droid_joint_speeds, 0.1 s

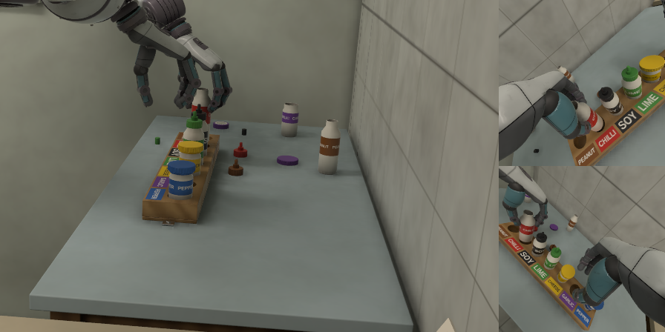R joints 124 33 -99 128 57 -71 78, 578 71 217, 0 0 -100, 90 44 0, 46, tips 21 24 153, 34 91 155, 9 91 155. L joints 71 82 -51 131 54 -64 51, 589 350 152, 0 0 -100, -100 6 0, 39, tips 22 -28 153, 33 -88 155, 9 -88 154. Torso joints 455. Base. Camera 1040 -1432 554, -17 94 -29, 98 20 7

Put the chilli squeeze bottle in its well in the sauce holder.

[0.00, 0.00, 0.00, 0.00, 0.00, 0.00, 0.00, 0.61, 0.000, 0.000, 0.000, 0.000, 0.000, 0.000, 0.000, 0.000, 0.000, -0.10, 0.03, -0.04, 0.03, -0.20, 0.16, 0.06, 0.79, 0.000, 0.000, 0.000, 0.000, 0.000, 0.000, 0.000, 0.000, 0.000, 0.000, 0.000, 0.000, 0.00]
